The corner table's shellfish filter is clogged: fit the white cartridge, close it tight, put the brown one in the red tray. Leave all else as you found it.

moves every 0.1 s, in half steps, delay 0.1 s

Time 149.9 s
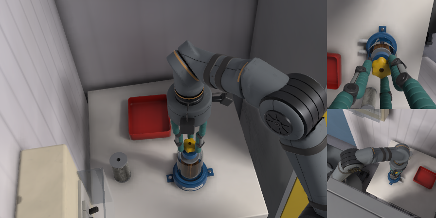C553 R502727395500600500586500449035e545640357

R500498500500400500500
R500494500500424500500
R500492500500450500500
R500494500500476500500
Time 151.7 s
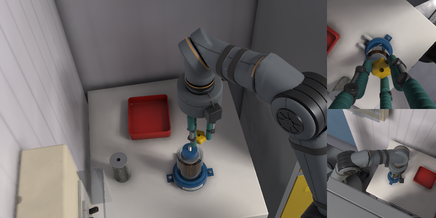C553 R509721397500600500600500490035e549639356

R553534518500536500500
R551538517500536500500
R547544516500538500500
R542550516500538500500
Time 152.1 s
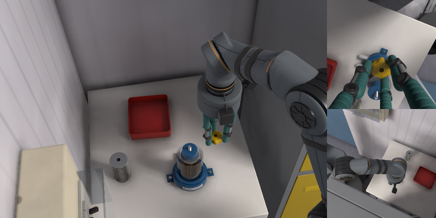C553 R520729401500600500593500463035e556639357

R537552512500536500500
R531554511500536500500
R528556511503538499500
R523560508503538499500
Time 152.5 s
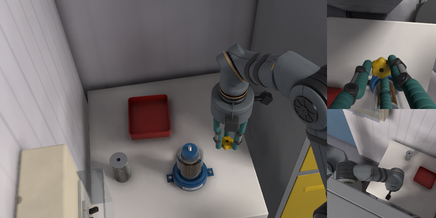C553 R528741404500600499579500438035e558640361

R518562505500536500500e504520524
R514562504500536500500
R509558504502536501500
R503550502502534501500
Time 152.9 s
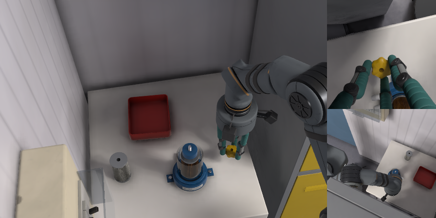C553 R532754405500600500558499419035e558644366

R500540500500528500500
R501528498500518500500
R500520500
R500514500
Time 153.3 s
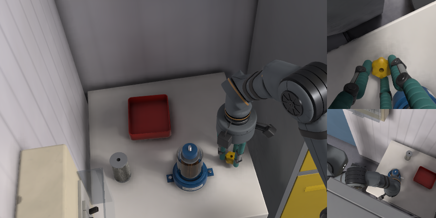C553 R532763406500600500543500410035e556648370

R500510500
hold
hold
R500500500500500500513
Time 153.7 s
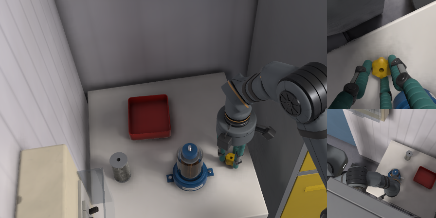C553 R532764406500600500544500410035e556649371

hold
hold
hold
R500498500
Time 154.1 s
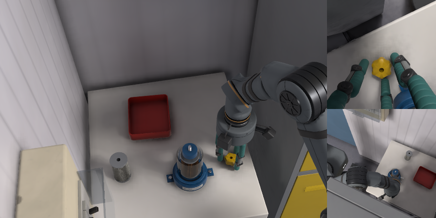C553 R532764406500600500543500410048e556649371

R500484500
R500466500500500500509
R498438499
R495416497500500500520
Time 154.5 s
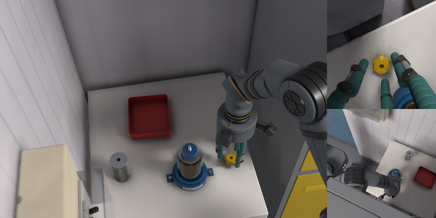C553 R532759406500600500544500410050e557647369

R486406496
R478404493498500499520
R466406490
R457410486500500500521
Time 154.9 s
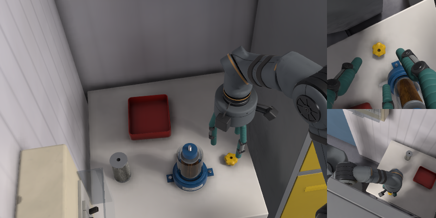C553 R528739404500600500544500410075e560640361

R445418481
R436426477498500499506
R425442475
R419462474
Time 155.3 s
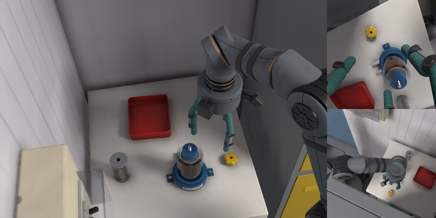C553 R516721400499600500543500410093e556637356

R428492475
R444524480
R466558490
R486582496
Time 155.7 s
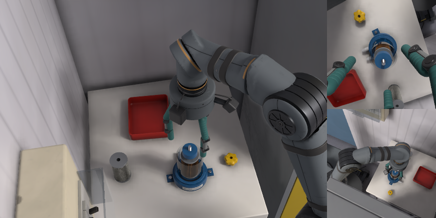C553 R502722395500600500544500410093e546639356

R498586499
R500578500
R500556500
R500534500
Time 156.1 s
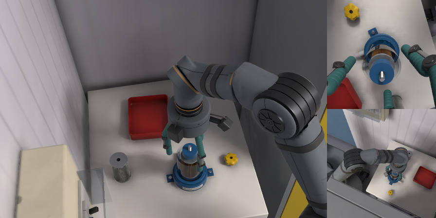C553 R502740395501600499543499410093e542642359

R500514500
hold
hold
R500500500500500500460
R500500500500500500460
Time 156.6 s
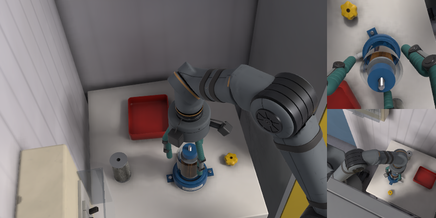C553 R501742395500600500544500410093e542643360

R500500500500500500460
R500500500500500500460
R500500500500500500460
R500500500500500500460
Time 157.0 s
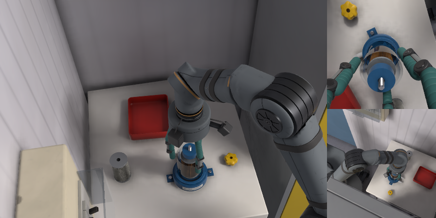C553 R501742395500600500544500410073e542643360

R500500500500500500490
R500500500500500500490
R500500500500500500490
hold
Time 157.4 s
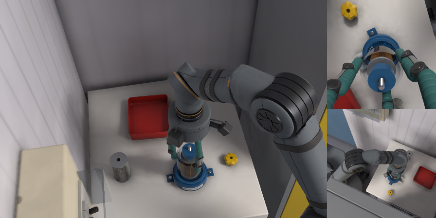C553 R501742395500600500544500410070e542643360

hold
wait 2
R500484500
R500464500
R500436500
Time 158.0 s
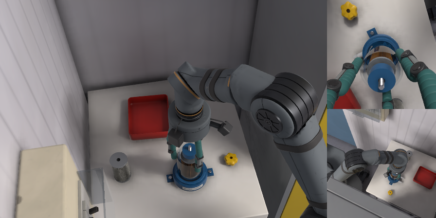C553 R501741395500600500544500410070e542643359

R500418500
R500408500
R500408500
R500410500
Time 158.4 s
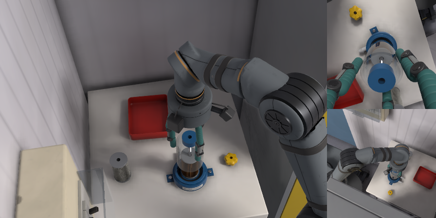C553 R502725395500600500544500410069e545639356

R500412500
R501424498
R505440496
R525474488
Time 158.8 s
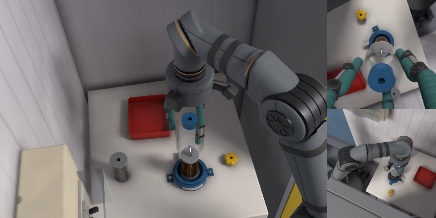C553 R502706395499600500544500410069e545638354

R546508480
R564540475
R569560471
R567574470
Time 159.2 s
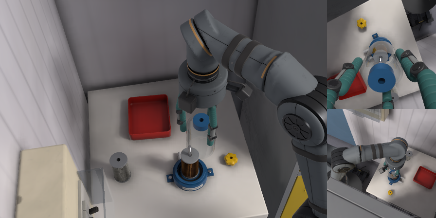C553 R510707391500600500544500410069e553635349

R562580471
R557584475
R550586478
R541590481
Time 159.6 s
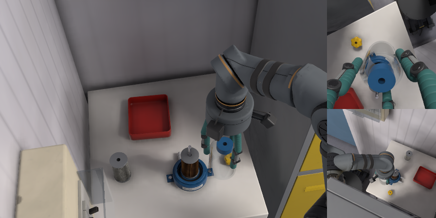C553 R524724385500600500544500410069e563633345

R530588486
R517574492
R507556497
R500536500
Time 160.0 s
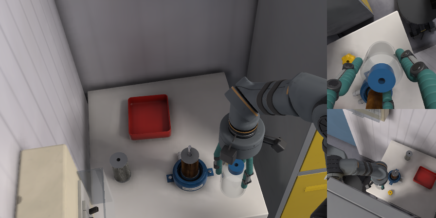C553 R531743382500600500543500410069e563634348

R500522500
hold
R500502500
hold
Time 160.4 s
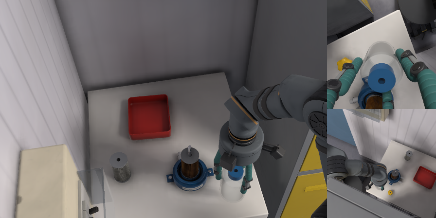C553 R531749382500600500544500410070e561635350

hold
R500502500500500500514
hold
hold
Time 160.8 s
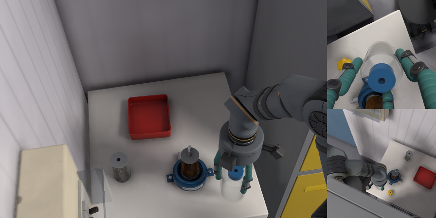C553 R531749382500600500544500410071e561635351

hold
hold
hold
R499492502
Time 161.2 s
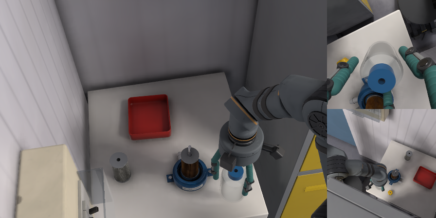C553 R531749382500600500544500410084e561635351

R500478500
R500458500
R500436500
R496426502500500500497
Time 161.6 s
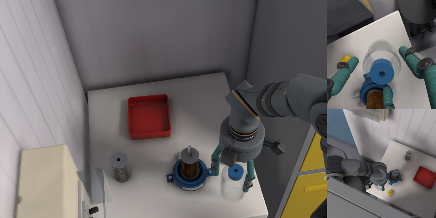C553 R531742382500600500543500410084e563634348

R487428506
R467438514500500500494
R442448527
R423460533499500497495
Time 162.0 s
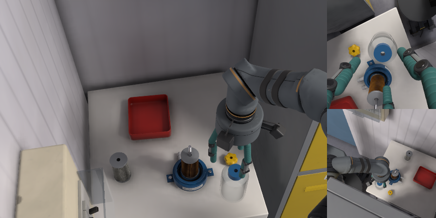C553 R526727384499600500544501410077e566632344

R414470537
R415482535
R424490532
R442498527
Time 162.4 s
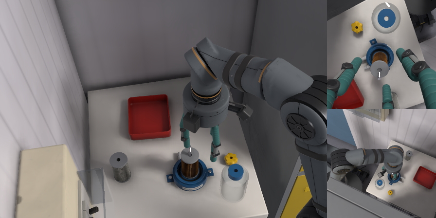C553 R509721392501600500543499410072e552635351

R462504518
R480506508
hold
hold
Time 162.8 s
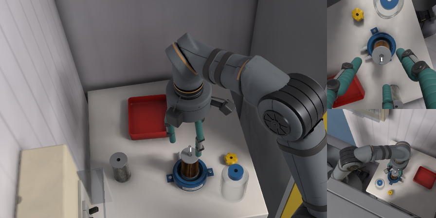C553 R502722395501600500543500410072e544639355

hold
hold
R497518501
R499538502
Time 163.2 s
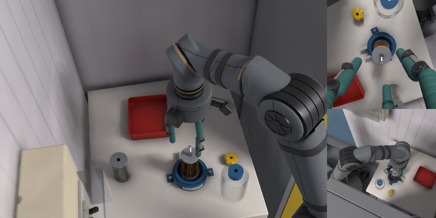C553 R502722395500600500544500410072e544639355

R500558500
R500568500
R500572500
R500568500e495520518
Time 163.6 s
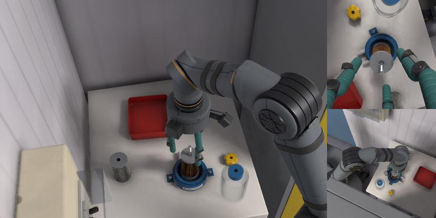C553 R501735395501600500544500410072e542641357

R500554500
R502536501
R500516500
hold
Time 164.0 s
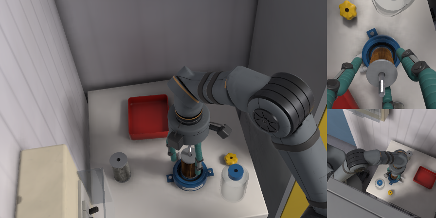C553 R501746395501600500543500410072e541644361

hold
R503500499499500502460
R500500500499500502460
R500500500500500500460
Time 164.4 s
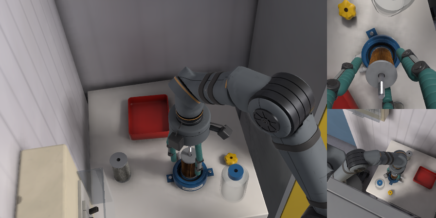C553 R502746395500600500543500410071e541644361

R498500499500500500460
R500500500500500500460
R500500500500500500460
R500500500500500500490
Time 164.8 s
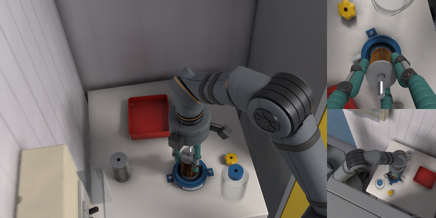C553 R501746395500600500544500410047e541644361

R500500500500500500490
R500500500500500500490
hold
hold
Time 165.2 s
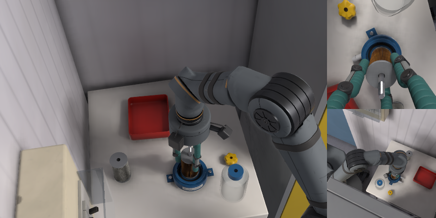C553 R501746395500600500544500410046e541644361

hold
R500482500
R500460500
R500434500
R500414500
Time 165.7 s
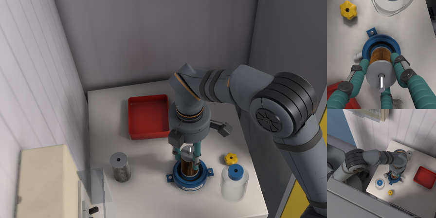C553 R501742395500600500543500410047e542643360

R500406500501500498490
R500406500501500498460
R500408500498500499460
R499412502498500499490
